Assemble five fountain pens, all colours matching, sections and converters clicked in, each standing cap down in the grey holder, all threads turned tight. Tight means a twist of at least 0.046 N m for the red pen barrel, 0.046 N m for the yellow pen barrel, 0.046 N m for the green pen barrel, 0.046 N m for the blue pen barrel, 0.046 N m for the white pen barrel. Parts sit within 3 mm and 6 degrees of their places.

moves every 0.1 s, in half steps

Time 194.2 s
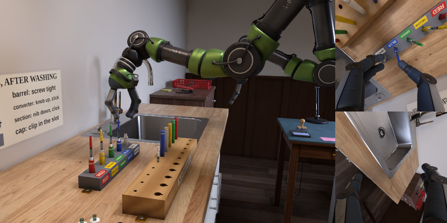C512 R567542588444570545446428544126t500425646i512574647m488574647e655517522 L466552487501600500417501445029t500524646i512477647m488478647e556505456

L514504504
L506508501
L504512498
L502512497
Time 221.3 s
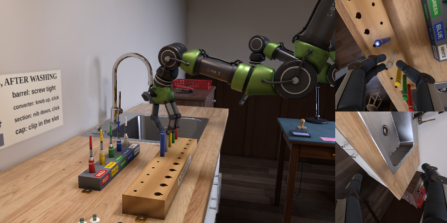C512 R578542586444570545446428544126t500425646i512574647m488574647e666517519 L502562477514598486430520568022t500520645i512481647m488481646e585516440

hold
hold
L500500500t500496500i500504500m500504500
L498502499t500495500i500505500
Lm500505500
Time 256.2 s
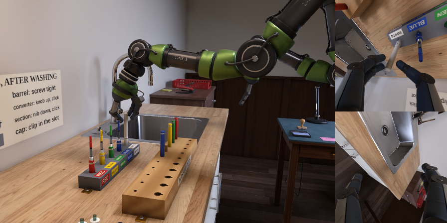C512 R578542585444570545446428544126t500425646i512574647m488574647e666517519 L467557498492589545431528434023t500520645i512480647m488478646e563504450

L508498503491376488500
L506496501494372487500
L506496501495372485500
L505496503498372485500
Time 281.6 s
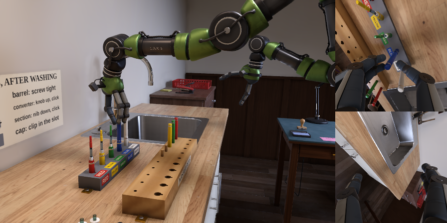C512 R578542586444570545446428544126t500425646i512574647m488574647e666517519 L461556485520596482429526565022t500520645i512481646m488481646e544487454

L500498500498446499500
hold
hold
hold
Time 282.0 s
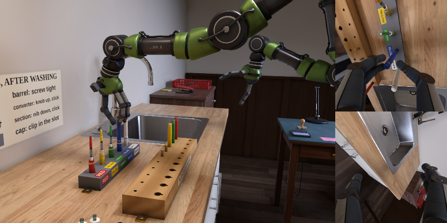C512 R578542585444570545446428544126t500425646i512574647m488574647e666517519 L461556485522596486419527552022t500520645i512481646m488481646e544486454

L503498499
Lt500496500i500503500m500504500
L503498499500498500500t500495500i500504500m500505500
Lt500495500
L504498498t500495500i500504500m500505500
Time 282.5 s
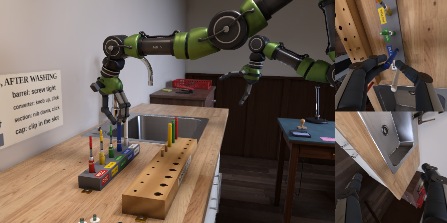C512 R578542586444570545446428544126t500425646i512574647m488574647e666517519 L461556485523596486419527552015t500516645i512484646m488485646e544486454

L504498498500498500500t500495500i500504500m500505500
L504498498500496500500t500495500m500505500
L503498499500500500500t500495500i500504500m500505500
L503498499500524500500t500499500i500504500m500505500
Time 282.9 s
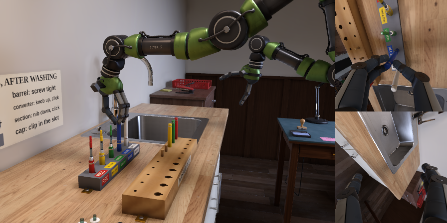C512 R578542586444570545446428544126t500425646i512574647m488574647e666517519 L461556485523596486418527551006t500511646i512487646m488489647e544486454

L504498500501556503500t500498499i500501500m500502499
L506498501506594506500t500493497i500504498m500504498
L511500502514622508500t500488495i500507497m500506497
L510498499519638507500t500488494i500508496m500507496
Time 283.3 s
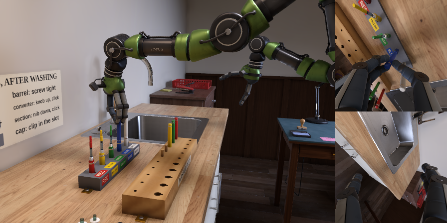C512 R578542586444570545446428544126t500425646i512574647m488574647e666517519 L462556485514597480446524581003t500509645i512488646m488491646e545488453

L508498498522646507500t500489495i500508497m500508497
L507498497520648503500i500509497
L506498499512648500500t500491496m500508497
L507498500502648501500
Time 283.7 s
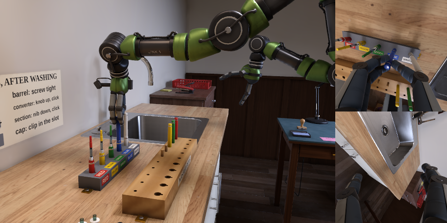C512 R578542585444570545446428544126t500425646i512574647m488574647e666517519 L462557485497599486523514596001t500508644i512489646m488492646e542485451

L510500499492646505500
L511500497488648511500
L512500496488648516500
L511500493492648516500
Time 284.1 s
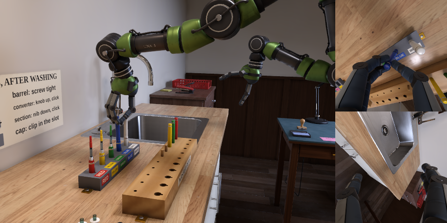C512 R578542586444570545446428544126t500425646i512574647m488574647e666517519 L463557485481598490585521547001t500508644i512489646m488492646e539479454

L508500491497646512500
L504500490499646506500
L501500491499646502500
L500498493499648502500
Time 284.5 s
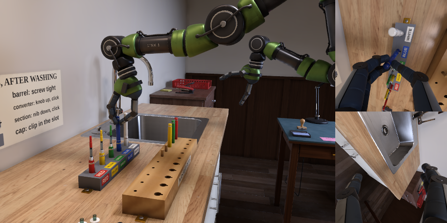C512 R578542586444570545446428544126t500425646i512574647m488574647e666517519 L463557484474596509591527470000t500508644i512488646m488492646e541482455

L497498493500648500500
L499498494498648499500
L496498495498648499500
L498498496497648501500
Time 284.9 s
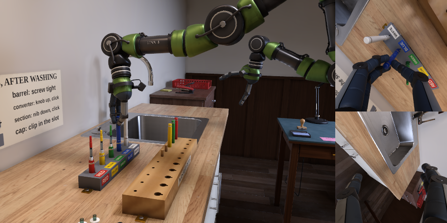C512 R578542586444570545446428544126t500425646i512574647m488574647e666517519 L462557483489596525540527412000t500508644i512488646m488493646e542483455

L497498498499648502500
L496498500499648502500
L494498501499648502500
L496498502499648502500
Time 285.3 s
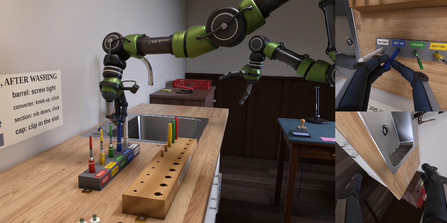C512 R578542586444570545446428544126t500425646i512574647m488574647e666517519 L462557483511596525461527412000t500508644i512488646m488493646e543484455

L498498503499648502500
L498498503499646502500
L500498504499644502500
L500498504499628502500
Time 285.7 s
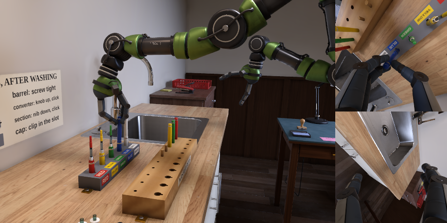C512 R578542586444570545446428544126t500425646i512574647m488574647e666517519 L461557484526596508409527469000t500508644i512488646m488493646e543485455

L500498504502606501500
L501498503502568501500t500492497i500507498m500505498
L500498500502536501500t500494498i500505498m500504499
hold
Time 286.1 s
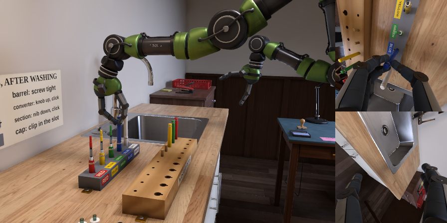C512 R578542586444570545446428544126t500425646i512574647m488574647e666517519 L461557485526596496405527514000t500508644i512488647m488493646e544486455

L504498498m500504498
hold
hold
hold
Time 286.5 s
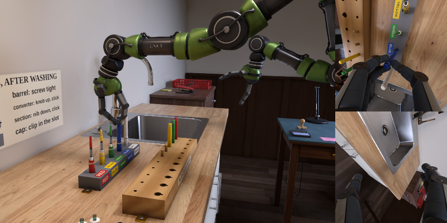C512 R578542586444570545446428544126t500425646i512574647m488574647e666517519 L461557484526596496405526516001t500508645i512488646m488493646e544486454

hold
hold
L504498498
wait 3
Lt500495498i500505498m500503499
L504496498500498500500t500502499i500500499m500497500
L504496498500494500500t500510501i500495500m500491501
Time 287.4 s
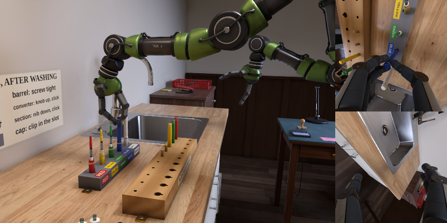C512 R578542586444570545446428544126t500425646i512574647m488574647e666517519 L461557484526596496405527515003t500509644i512487646m488492646e544486454

L504496498500484500500t500512501i500494500m500489501
L502496497500462500500t500511501i500494500m500488501
L503498495500434500500t500505500m500493500
L504498493500400500500i500498500m500497500
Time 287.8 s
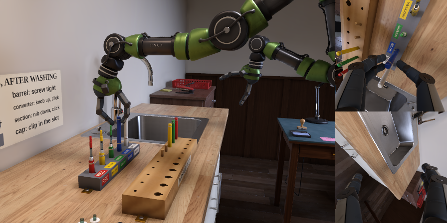C512 R578542586444570545446428544126t500425646i512574647m488574647e666517519 L461557484527596502404527492023t500520645i512481646m488480647e544486454

L505498492500372500500
L505498492500354500500m500501500
L505498492500346500500
L507498493498344499500
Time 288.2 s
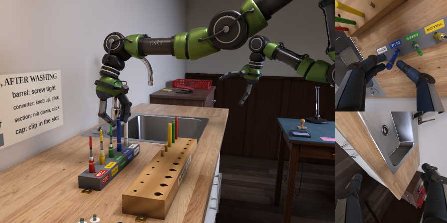C512 R578542586444570545446428544126t500425646i512574647m488574647e666517519 L462557483517596522439528426022t500520645i512481646m488481647e544486455

L509498494498344499500
L509496496498344499500
L511496497497344501500
L512498500498346499500
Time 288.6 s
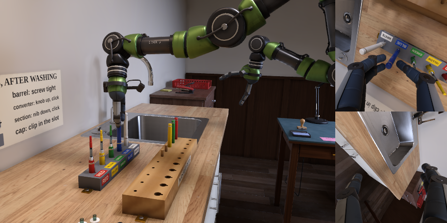C512 R578542586444570545446428544126t500425646i512574647m488574647e666517519 L463556483495596527518527406022t500520645i512481646m488481646e543484455

L512498500498346499500
L511498502500346500500
L508498503500344500500
L507498504501344498500
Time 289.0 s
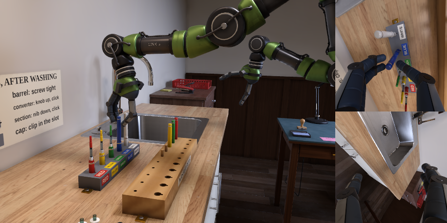C512 R578542586444570545446428544126t500425646i512574647m488574647e666517519 L463557484476596513584528453022t500520645i512481646m488481646e542484455

L506498506499344497500
L504498505501344491500
L501498506502344485500
L498496503509344482500
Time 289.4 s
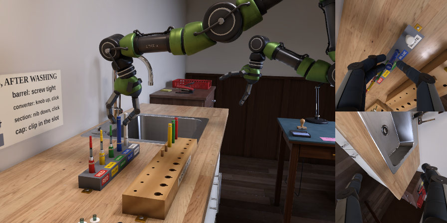C512 R578542586444570545446428544126t500425646i512574647m488574647e666517519 L463557485478597492591523535022t500520645i512481646m488481646e540481455

L498496503514344481500
L497496501516344486500
L498496499511344493500
L500498500501346498500
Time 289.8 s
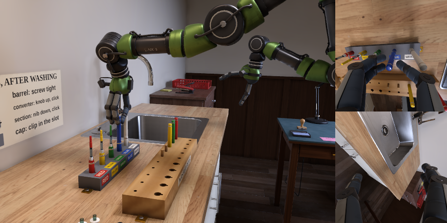C512 R578542586444570545446428544126t500425646i512574647m488574647e666517519 L462556485495599487531514594022t500520645i512481646m488481646e540483451

L499498502491348499500
L498498503487364499500
L498498503487388499500
L500500504491428499500
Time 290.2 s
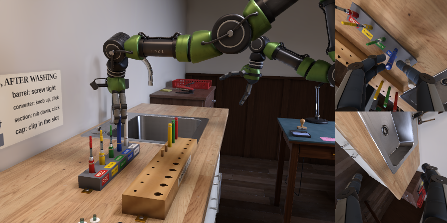C512 R578542586444570545446428544126t500425646i512574647m488574647e666517519 L462556485509598481460521589022t500520645i512481646m488481646e545489452

hold
hold
hold
hold
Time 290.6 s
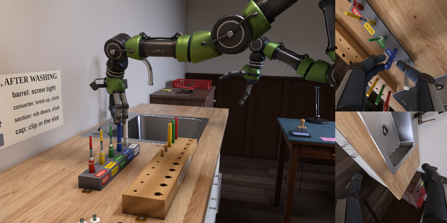C512 R578542586444570545446428544126t500425646i512574647m488574647e666517519 L462557485511598481452522585022t500520645i512481646m488481646e546489453

L504498498500500500500
Lt500496500i500504500m500505500
L501498498498498499500
Lt500496500i500504500m500505500
L501498498500496500500t500496500i500505500m500505500
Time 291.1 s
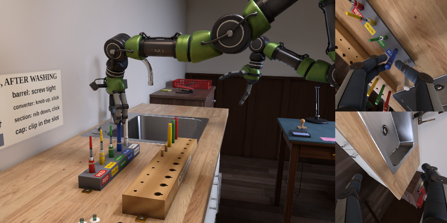C512 R578542586444570545446428544126t500425646i512574647m488574647e666517519 L462556485511597480451523584015t500517645i512484646m488485647e545488453

L503498499500496500500t500496500m500505500
Lt500496500i500505500m500505500
L506498499502512501500t500496500i500505500m500505500
L506498499505540503500t500496500i500505500m500505500
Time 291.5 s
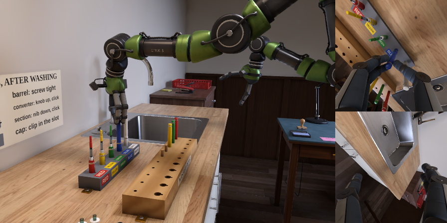C512 R578542586444570545446428544126t500425646i512574647m488574647e666517519 L462556485512597480451523584006t500513645i512489647m488490647e545488453

L508498498511574502500t500501500i500505500m500505500
L507498497518606497500t500497499i500502499m500503499
L507500497517626492500t500491496i500506497m500506497
L506500499511636490500t500484493i500509495m500509495
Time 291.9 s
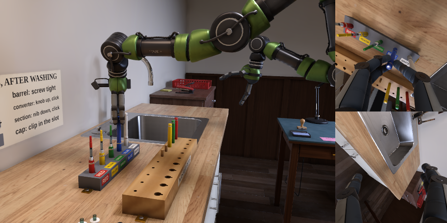C512 R578542586444570545446428544126t500425646i512574647m488574647e666517519 L463557485503599484498516599003t500512645i512491647m488493647e543486451

L507500500496640495500t500484492i500511495m500510495
L511500502481638505500i500511495m500511495
L515500502468638510500t500486494
L516500501458636511500
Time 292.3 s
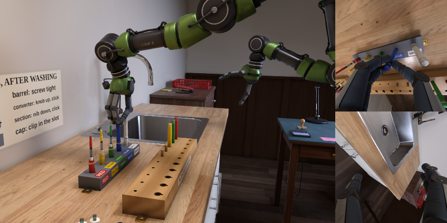C512 R578542586444570545446428544126t500425646i512574647m488574647e666517519 L463557485489597479567523570000t500509644i512491646m488493646e536474456

L515500498451634507500t500487494
L512500496450634502500
L508500495453634497500
L506498494455634493500
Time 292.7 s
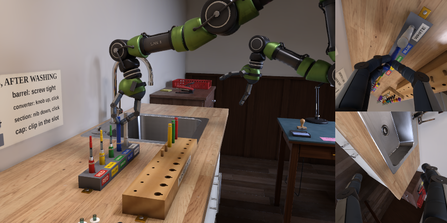C512 R578542586444570545446428544126t500425646i512574647m488574647e666517519 L464557485466590472594535497000t500508644i512491646m488492647e541476464

L505498492464632494500
L505498489475628499500
L504498486487624502500
L502498485493630503500
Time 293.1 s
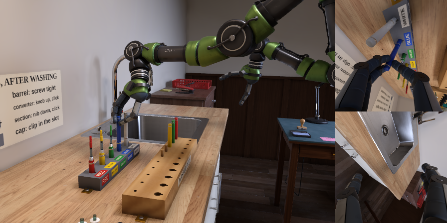C512 R578542586444570545446428544126t500425646i512574647m488574647e666517519 L464557484453587489567527431000t500508644i512490646m488492647e554493461

L501498484498636503500
L497498486498642503500
L494498487500646504500
L492498490500646504500
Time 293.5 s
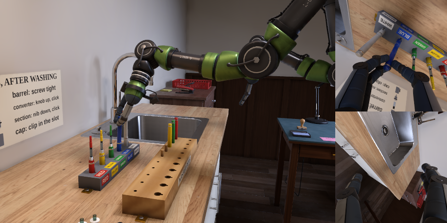C512 R578542585444570545446428544126t500425646i512574647m488574647e666517519 L463557483459587525499527404000t500508643i512488647m488495646e565505451

L491498492500646504500i500516493m500507496
L489498495500646504500i500518493m500504498
L488498497502642504500i500520492m500502499
L489498498502626504500
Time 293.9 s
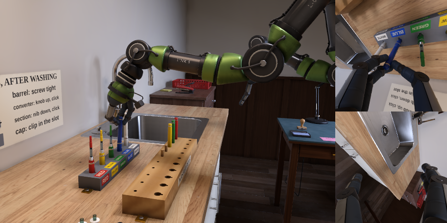C512 R578542586444570545446428544126t500425646i512574647m488574647e666517519 L462557483490588547429527435000t500507643i512486648m488498644e563506444

L491498499502602504500
L494496499502564504500t500490496i500521491m500506497
hold
L500496500503512502500
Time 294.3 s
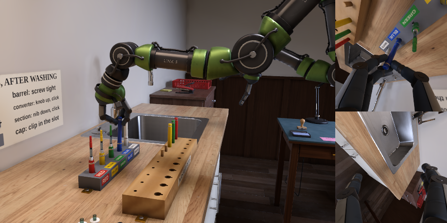C512 R578542586444570545446428544126t500425646i512574647m488574647e666517519 L462557483511587548408527472000t500507643i512485648m488499644e556501442

hold
hold
L501498498t500491496m500503498
L499500494t500496498i500510496m500502499
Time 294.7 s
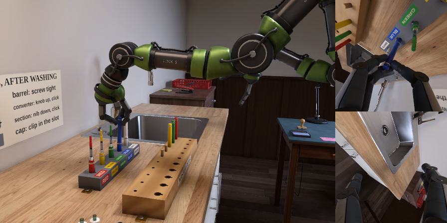C512 R578542586444570545446428544126t500425646i512574647m488574647e666517519 L462557483512587548407527474000t500507643i512485648m488500644e556501442

L497500489t500501500i500499500m500499500
L496500488t500502500i500498500m500498500
L499498490500498500500t500503500i500498500m500497500
L504496498499492502500t500504500i500498499m500496500
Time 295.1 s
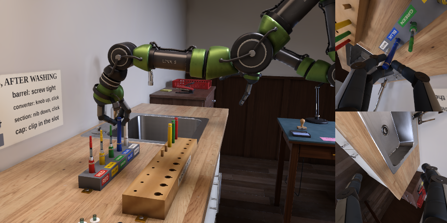C512 R578542586444570545446428544126t500425646i512574647m488574647e666517519 L461557482512587549407527474002t500509643i512481649m488498644e555500441

L508494505497482501500t500509501i500495498m500486501
L510494506496466500500t500508502i500497498m500482502
L511496505495450497500t500507502i500499498m500480502
L511496502493428496500t500504501i500502499m500489501
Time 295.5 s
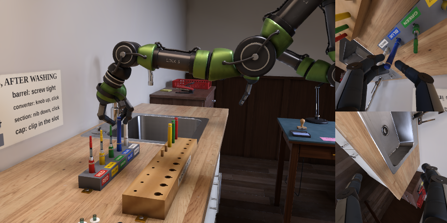C512 R578542585444570545446428544126t500425646i512574647m488574647e666517519 L462557483504588548413527459020t500517645i512478647m488482646e559503442

L510498499491406492500t500503501m500498501
L509498501490390489500i500502500
L508498503491378488500
L508498503491374488500m500502500
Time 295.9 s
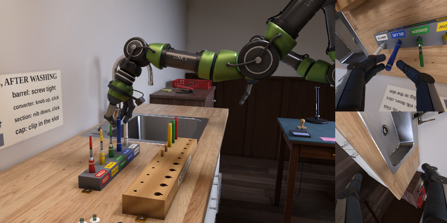C512 R578542586444570545446428544126t500425646i512574647m488574647e666517519 L463557483484590540450528418023t500520646i512480646m488480647e562504447

L507496504494372487500
L507496504498372485500
L507496504501372484500
L505498503503372483500
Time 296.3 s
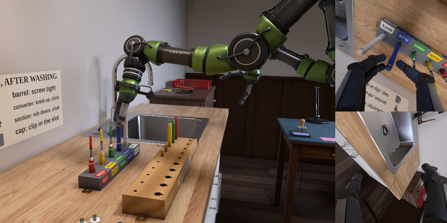C512 R578542586444570545446428544126t500425646i512574647m488574647e666517519 L463557483469593521519528406022t500520646i512480646m488481646e557498454

L505498503507372485500
L505496503508372486500
L505496503512372489500
L503496502512372491500
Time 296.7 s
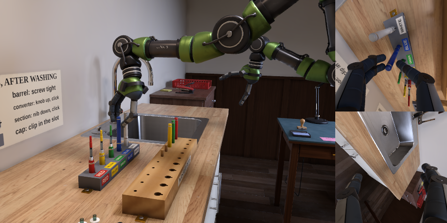C512 R578542586444570545446428544126t500425646i512574647m488574647e666517519 L463557484468595502578528444022t500520646i512480646m488481646e546487458

L503496502514372492500
L501496503516372493500
L501496503517372492500
L499496502518378490500
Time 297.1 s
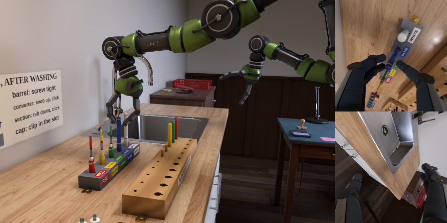C512 R578542586444570545446428544126t500425646i512574647m488574647e666517519 L463557485475596489596526512022t500520646i512480646m488481646e539477458

L500496500521386489500
L501494498520406491500
L503490499515428495500
L503474499508454498500
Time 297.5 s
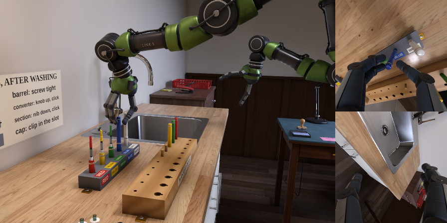C512 R578542586444570545446428544126t500425646i512574647m488574647e666517519 L463556485487598488575518564022t500520646i512480646m488481646e537477454

L507460500504470500500
L517452503502476501500
L534458509500468500500
L563468520498446499500
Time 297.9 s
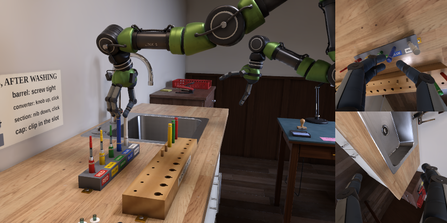C512 R578542586444570545446428544126t500425646i512574647m488574647e666517519 L465550485489599487562516577022t500520646i512480646m488481646e542485452

L589478532498422499500
L611488538497398501500
L620496542497384501500
L625506542497374501500
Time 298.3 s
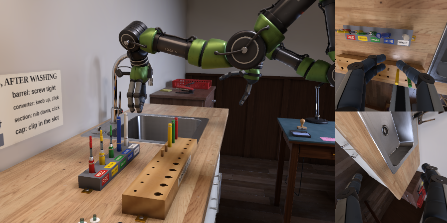C512 R578542586444570545446428544126t500425646i512574647m488574647e666517519 L480547491497598482518518597022t500520646i512480646m488481646e558500451

L624514544498374499500
L617524542498380499500
L610532540498394499500
L585540529500418500500
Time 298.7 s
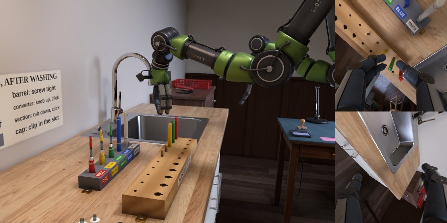C512 R578542586444570545446428544126t500425646i512574647m488574647e666517519 L500551498510598483453520586022t500520646i512480646m488481646e576511450

L560546521500442500500
L534550509500468500500
L517550503
L506542499500494500500
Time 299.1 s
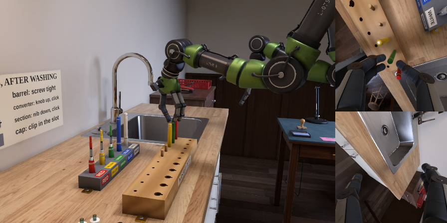C512 R578542586444570545446428544126t500425646i512574647m488574647e666517519 L507559501514598486433520571022t500520646i512480646m488481646e583514449

L501530498
hold
L503506499
hold
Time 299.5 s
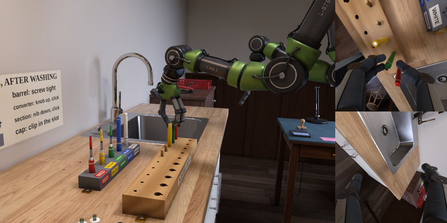C512 R578542586444570545446428544126t500425646i512574647m488574647e666517519 L507563501514598486432520571022t500520646i512480646m488481646e583514449

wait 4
L499500497
hold
hold
hold
L501498498t500496500i500504500m500504500
